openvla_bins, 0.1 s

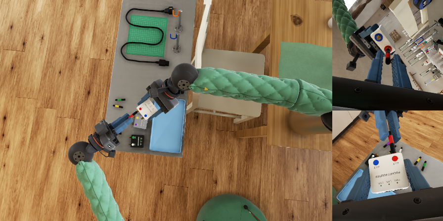R -73 -3 817, -63 49 59, -61 -79 1, 57. L -142 31 814, 79 -60 11, -51 -55 66, 17. Camera 1028, -1 -15 -99

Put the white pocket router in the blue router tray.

128 128 128 128 128 128 110 128 128 128 94 153 124 40
